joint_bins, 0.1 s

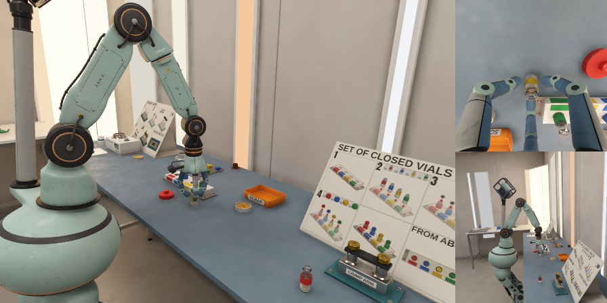R joints 22 18 131 7 25 -83, 320 -136 46, 0 0 -100, 58 81 0, 37, tips 0 -26 146, 23 13 146, -23 13 146. Torso joints 286. Base. Camera -341 -869 491, 72 63 -28, 66 -75 2

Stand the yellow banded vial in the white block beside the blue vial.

128 128 128 128 128 128 53 128 128 128 128 128 128 128 128 128 128 128 128 128
